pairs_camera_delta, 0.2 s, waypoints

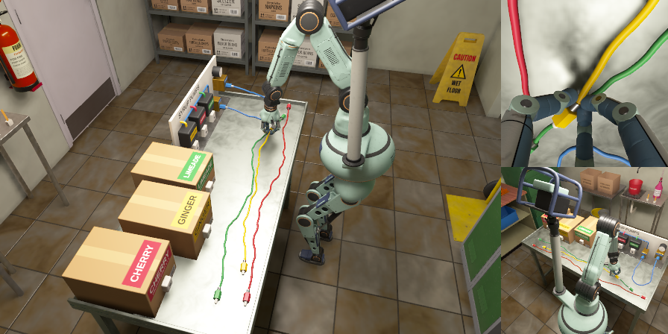R 87 -174 1799, -3 63 77, -93 -29 20, 4, tips 0 -17 146, 1 3 145, -8 5 146. Base. Camera 1154, 0 -72 -69

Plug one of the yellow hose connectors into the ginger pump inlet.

position x=-6 y=-15 z=-22 rotation rx=+0.0 ry=-5.1 rz=-4.8 grip=+12 thumb thumb_x=+0 thumb_y=+21 thumb_z=-11 index index_x=-23 index_y=-15 index_z=-20 middle middle_x=+24 middle_y=-14 middle_z=-18 | base forward=+0 left=+0 turn_left=+0.0
